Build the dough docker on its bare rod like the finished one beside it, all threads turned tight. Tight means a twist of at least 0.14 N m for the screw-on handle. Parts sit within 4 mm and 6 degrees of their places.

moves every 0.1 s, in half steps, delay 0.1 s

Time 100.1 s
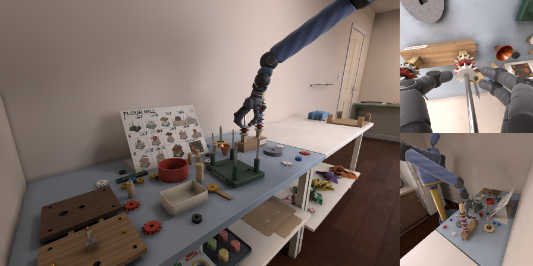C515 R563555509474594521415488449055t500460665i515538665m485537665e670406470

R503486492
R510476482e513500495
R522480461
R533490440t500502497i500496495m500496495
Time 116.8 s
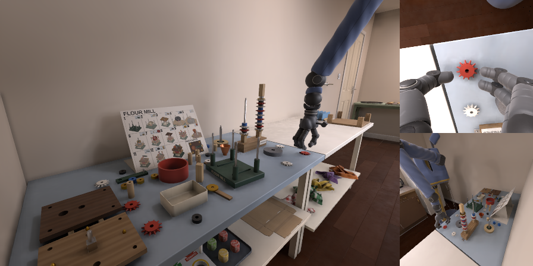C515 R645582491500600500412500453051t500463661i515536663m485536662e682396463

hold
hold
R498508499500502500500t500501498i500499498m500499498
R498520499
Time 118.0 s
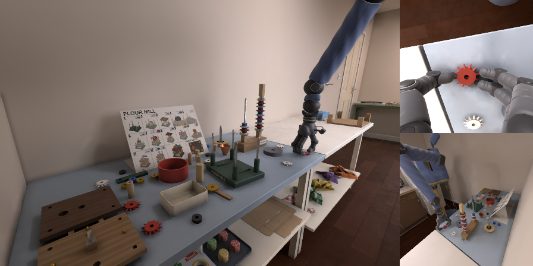C515 R644592491500600500410500456049t500464659i515535661m485535661e680404465

Rt500503499i500496499m500496499
Rt500504499i500495499m500495499
hold
Rt500502500i500495500m500495500
Rt500506500i500495500m500495500
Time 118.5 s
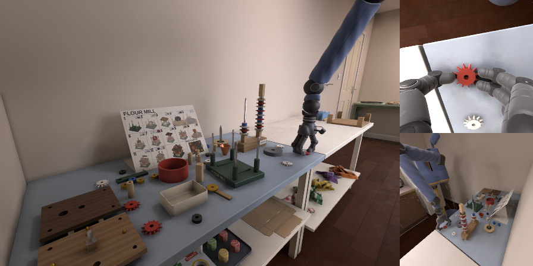C515 R644592491500600500410500456041t500467658i515531660m485531660e680404466

Rt500503500i500499500m500499500
Rt500508497i500496498m500495498
Rt500507497i500496498
Rt500504498i500498499m500497499
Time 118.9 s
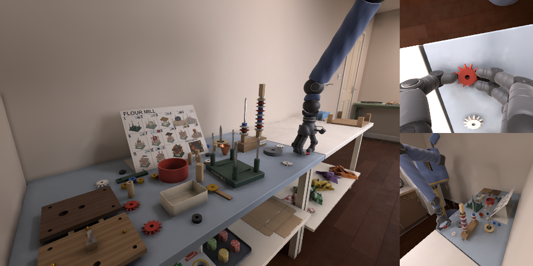C515 R644591491500600500410500456036t500470659i515528660m485528660e680404466

Rt500503499m500498500
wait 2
R499496497
R499494497
R498492499
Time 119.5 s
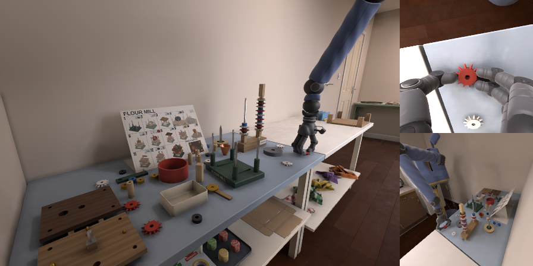C515 R644591491500600500410500456036t500470659i515528660m485528660e680404465

R498488499
R499472497
R497456498e512476489
R490442500e508466488
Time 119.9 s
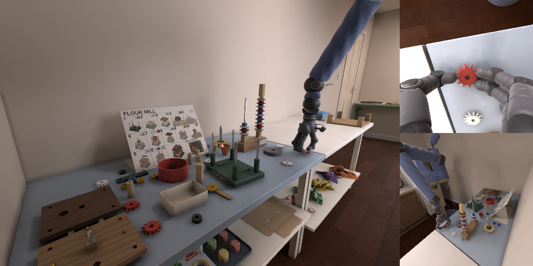C515 R644587491500600500410500456036t500470659i515528660m485528660e681401465

R481434504e497460491
R464422510
R449410514
R435398516499498502500
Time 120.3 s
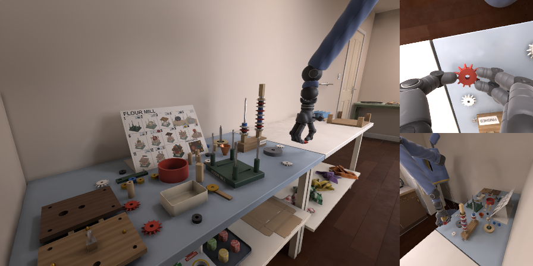C515 R637570493500600500410500456036t500470659i515528660m485528660e680387461

R425392517
R417392518500498500500e471448492
R413394518e469456496
R408396517500498500500e463460497
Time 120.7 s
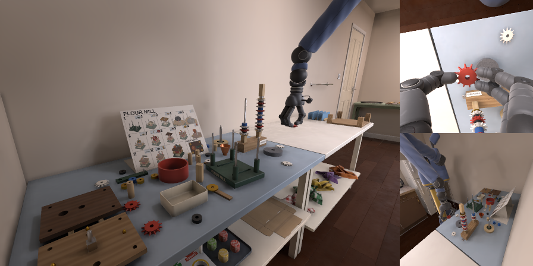C515 R623550497500600500411500454036t500470659i515528660m485528660e677376458

R404398517e460462499
R401402517499496502500e454470503
R400404519e452474506
R396410521e447482510
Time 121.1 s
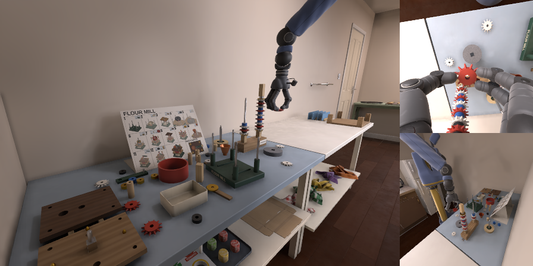C515 R603529501500600500412500452036t500470659i515528660m485528660e670366456

R392412523500498500500e439488514
R390418526
R391424528500498500500
R400436526
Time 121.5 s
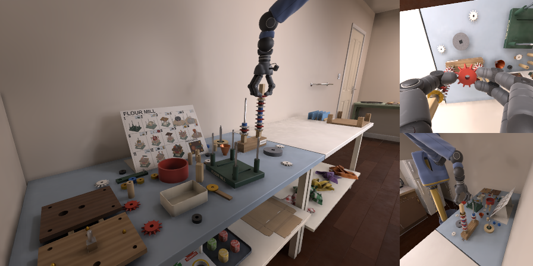C515 R578510507500600500413500451036t500470659i515528660m485528660e656360457

R411448524
R434462518
R459476511
R479484505
